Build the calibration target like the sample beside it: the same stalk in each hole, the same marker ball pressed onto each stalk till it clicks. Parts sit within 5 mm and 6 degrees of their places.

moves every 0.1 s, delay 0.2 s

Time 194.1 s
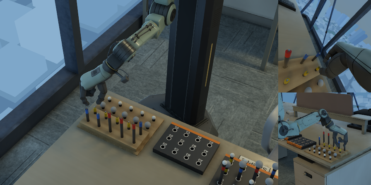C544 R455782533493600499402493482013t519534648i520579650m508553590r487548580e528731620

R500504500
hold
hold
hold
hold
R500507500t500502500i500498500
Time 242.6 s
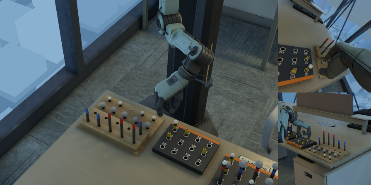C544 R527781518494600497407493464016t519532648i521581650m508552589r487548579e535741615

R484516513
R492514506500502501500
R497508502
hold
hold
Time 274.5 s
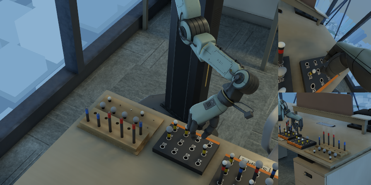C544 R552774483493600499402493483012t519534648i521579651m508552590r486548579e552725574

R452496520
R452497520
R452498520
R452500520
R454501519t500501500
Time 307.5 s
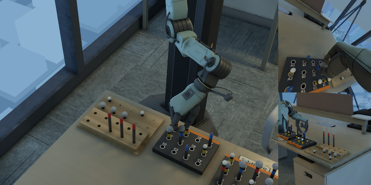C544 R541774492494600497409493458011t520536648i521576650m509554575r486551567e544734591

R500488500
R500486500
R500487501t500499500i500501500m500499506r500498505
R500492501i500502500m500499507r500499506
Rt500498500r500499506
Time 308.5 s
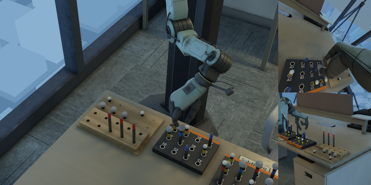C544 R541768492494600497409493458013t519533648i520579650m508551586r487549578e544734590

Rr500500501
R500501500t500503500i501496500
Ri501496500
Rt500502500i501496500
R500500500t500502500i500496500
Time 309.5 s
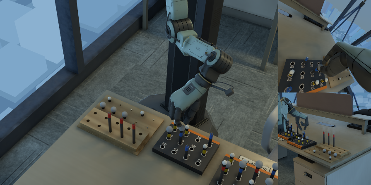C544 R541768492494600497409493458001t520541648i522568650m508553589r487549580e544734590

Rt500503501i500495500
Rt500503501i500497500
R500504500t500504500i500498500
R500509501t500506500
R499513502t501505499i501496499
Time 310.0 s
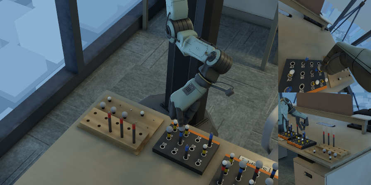C544 R541769492494600497409493458000t519545649i522562650m507553589r487549580e544734590

R499515503t501506498i501491497m500500499r500500498
R500517503i502490497m500500498r500500497
R500517502i501492497m500500497
R499515502
R499511501
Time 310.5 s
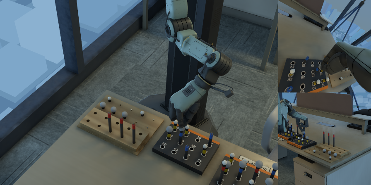C544 R541771492494600495409492458000t519546649i523561650m508553587r487549577e544734591

R499506501502500501500
R499501500
R500497500
R500494500t502509498i501496499r500500499
R500493500t501507498i500501500
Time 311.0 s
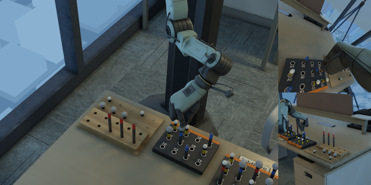C544 R541770492494600496409493458000t519545649i523557648m508553586r487549577e544734590

hold
Rt502511497i501494498r500500501
Rt502511497i501491497m500500499r500501500
Rt502512497i501490497r500501499
Rt503512496i502489496m501500498
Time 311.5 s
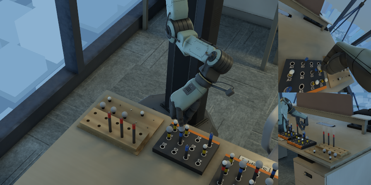C544 R541768492493600497409493458000t518547648i523561650m508553586r487549577e544734590

Rt503511497i502491497r500500498
Rt502503499i500501500r500499500
Rt501502500i499503501m500500501r500499501
R498495501t502498500i499507502m500500502r500500502
R495490503500501500500t502489500i498517502m499500504r500500503
R489493508500503500500t501481500i497522500m499500504r500500504
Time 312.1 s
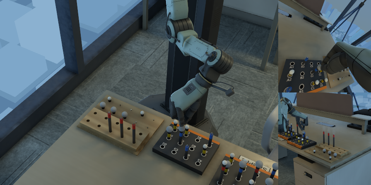C544 R541768492493600497409493458000t518546649i523560650m508553584r487549575e544734590

R481502513500505500500t500482499i497521499m500500503
R473508518500507500500i498512498
R467512523501509500500i499505499
R463514526500510500500
R462514527500511500500
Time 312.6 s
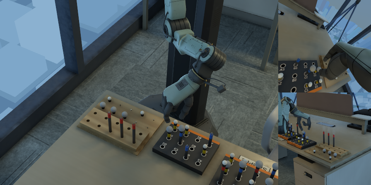C544 R531768499493600497406493467024t519526648i520586650m508553589r487549580e540736596

R462515526500511500500t500500501
R462516526500511501500
R462516527501511501500
R462516526501511501500
R462516525500510501500t500501500
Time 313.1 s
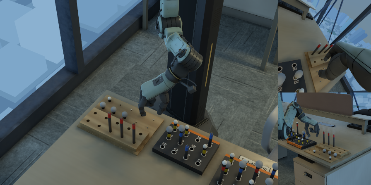C544 R512775513494600498401493485025t519526649i520587650m508553589r487549580e534739606

R464516525500510501500
R469515522500509500500
R475514517500507500500
R483512511500505501500
R492510505500503501500
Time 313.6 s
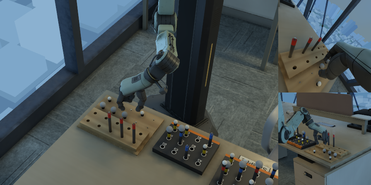C544 R492784527494600500400494504024t519526649i520587650m508553589r487549580e531741615

R498507502
hold
hold
R500500500
hold
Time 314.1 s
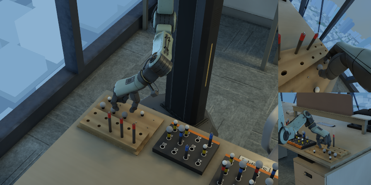C544 R487789530493600500401493509024t519526649i520587650m508553589r487549580e530741617

hold
R500508500t500502500
R500515500t500505500i500497501
R500515500t500506500
R500510500t500505500i500495500
R500505500t500505500i501493500
Rt500505500i501493500
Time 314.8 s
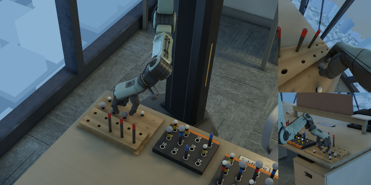C544 R487794530493600500401493509019t519531649i520585651m508553589r487549580e530741617

Rt500504500i501494500
Rt500505500i501493500
Rt500505500i501494500
Rt500502499i500497499
R500499500t501506498i501494498m500500499r500500498
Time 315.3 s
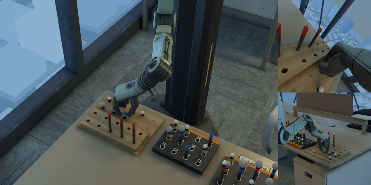C544 R487795530493600500401493509008t519537649i521576651m508553589r487549580e530741617

R502492499500499500500t501510497i501490497m500500496r500500496
R506484497500498500500t501511497i501489497
R517480492500496500500t501512497i501489497m500500496r500500496
R527479487500493500500i502489497m500500496r500500497
R535480482500491500500m500500496r500500497
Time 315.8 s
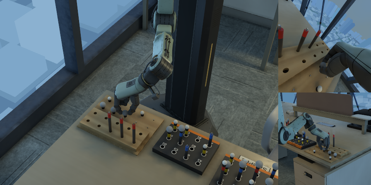C544 R489790529493600500400493507007t519538649i521574650m508553586r487549576e531741616

R540480480500491500500m500500496r500501497
R542481479501491500500
R543482479501490499500t502511497m500500496r500501497
R543483478500490499500
R543484478500490499500m500500497r500501497
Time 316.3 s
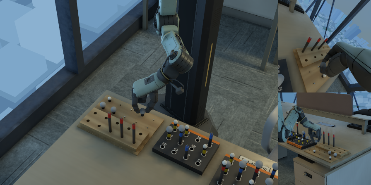C544 R510779518492600499401492490007t519538649i521574651m508553580r487550571e534740609

R544486479500490499500m500501498
R544486479500490499500
R544487478500490499500
R544488478500491499500
R544489478500491500500
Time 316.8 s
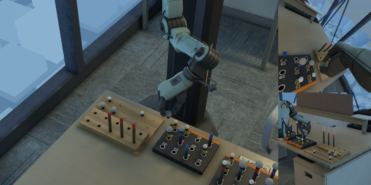C544 R535770506493600498405493471007t519538649i521574651m508554576r487551568e542737598

R544491478500490500500
R543494479500490499500
R541497480500491499500
R534503484499492499500t503511497r500501499
R526508488499494499500
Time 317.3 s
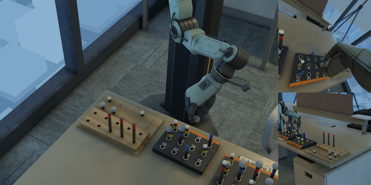C544 R559766494493600497412492454007t519538649i521574651m508554576r487551568e552731587

R514512493500496499500
R505512497
R500507500
hold
R499500500
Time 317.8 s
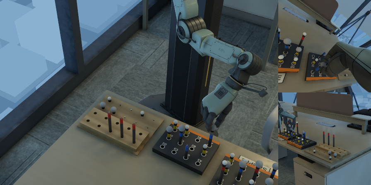C544 R569770489493600497416493447007t519538649i521574651m508554576r487552567e555729585

hold
hold
hold
R500502500
R500505500
R500506501499499500500
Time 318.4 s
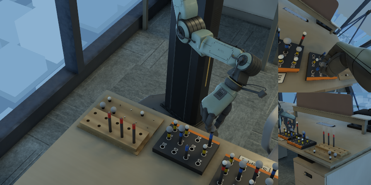C544 R569771489494600497415493447007t519538649i521574651m508554576r487552567e555730585

R500505501498499500500
hold
R500501500
hold
R500500500
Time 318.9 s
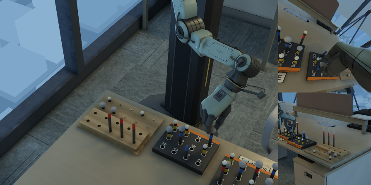C544 R569773489494600495416492446007t519538649i521574651m508554576r487552567e554730586

Rt502508498i500492498
Rt501503499i500497499
R500501501t500499500i501500500
Ri501501500
Ri500501500
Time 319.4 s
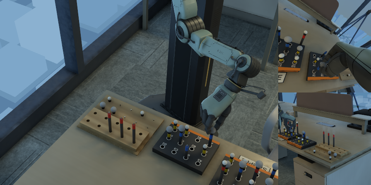C544 R569774489494600495416492446009t520536649i521575651m508554576r487552567e554730587

Rt500499500
R500499500t500497500i499503500
R500494500t500495500i499504500
R500488500t500497500m500499502r500499502
R500486500501500500500t500499500m500501505r500498506
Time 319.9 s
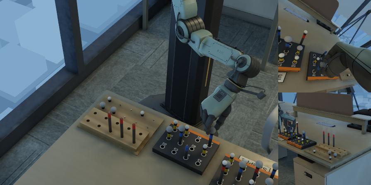C544 R569773489494600495416492446014t519533649i521578651m508554576r487552567e554730586

R500487500t500501500m500499508r500497508
R500492500501500500500i500499499m500499504r500498508
Rm500497506r500499506
Rm499500506r500500504
hold
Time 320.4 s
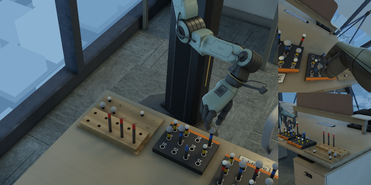C544 R569768489494600496416493446014t519533649i520579650m509552584r487548577e555730585

Rt500502500i500499500m500501503
R500501500t500506500i500496500r500500501
Rm500500501
Rt500505500i500496500
Rt500505500i501496500
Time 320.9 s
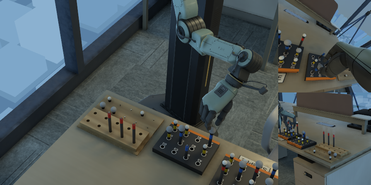C544 R569768489494600496416493446008t519537649i521577650m508552589r487549580e555730585

Rt500505500i501496500
R499501500t500505500i501496500
Rt500505500i500496500
R500500500t500505500i500496500
Rt500505500i500496500
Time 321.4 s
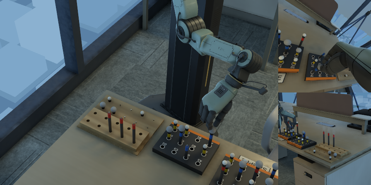C544 R569768489494600496416493446000t520544649i522571650m508552590r487549580e555730585

Rt500505499i501496500
R500500500i501496500
Rt500502500i501495500
Rt500503499i500497499
R500501500t501516495i502485494m500500497r500500497
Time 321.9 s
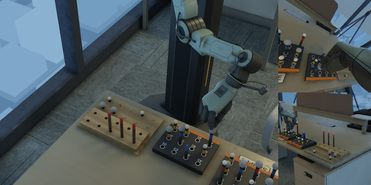C544 R569768489494600496416493446000t520549649i522566651m508552590r487549580e555730585

R500506500t501511497i501491497m500500496r500500496
R500511501t500504499i500496499
R499514502i501497499m500500496r500500497
R499518504t501506498i501492497m500500496r500501497
R499518503m500500498r500501498
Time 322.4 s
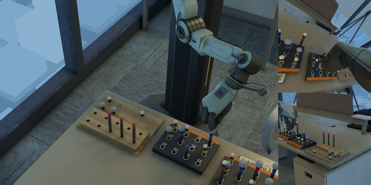C544 R569770489494600495416492446000t519553648i522567651m508553585r487549576e555730586

Rm500500501r500500501
R498514501
R498510500m500500502
R498505500
R499500500
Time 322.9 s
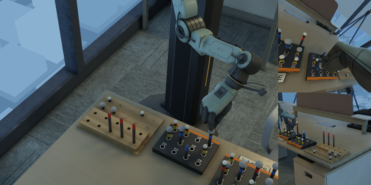C544 R569770489494600495416492446000t518554648i522567651m508553584r487549575e555730586

R500496500
R500494500
R500495500
Rt502506498i502491497
Rt502508497i502490497m500500499
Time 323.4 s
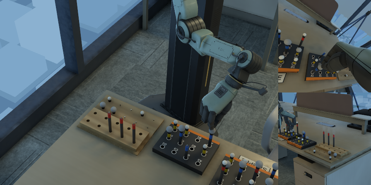C544 R569768489494600496416493446000t518552648i522566650m508553585r487549575e555730585

Rt502509497i502489496r500500499
Rt502510497i501488496
Rt503511496i502487495m500500499
Rt503512496i502486495
Rt502503498i501495498m500500496r500500497
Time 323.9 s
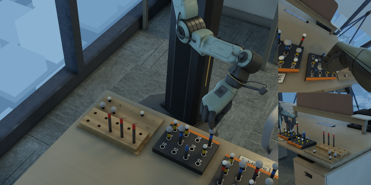C544 R569768489494600496416493446000t518552648i522565650m508553584r487549575e555730585

R499498501t502500499i501498499m500500497
R497492502t501493500i500504500m500500501r499500500
R493490505t501484501i499513501m500500506r500500505
R485495510t501480500i498516500m500500507r500499507
R476503516t500485500i498513500m500500506r500500506
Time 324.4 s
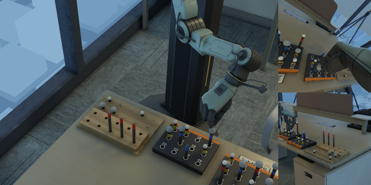C544 R568765490494600496416493446000t519545648i522570650m508552584r486549574e554730586

R468507521m500500503r500500503
R463509525
R461511527
R460512528
R460512527t500501500
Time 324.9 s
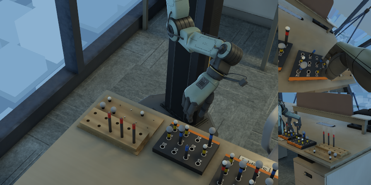C544 R550769502494600496416493446018t519530648i520582650m508553589r486548580e543737600

R460512527
R461513527
R461514527
R461514526
R461515526
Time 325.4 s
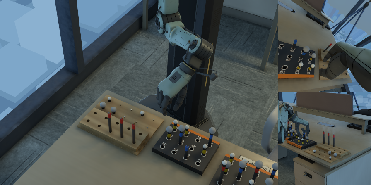C544 R528776518495600496416493446018t519531648i520583650m508553589r486548580e533741621

R463517526
R465517524
R471516520
R478515515
R488514508
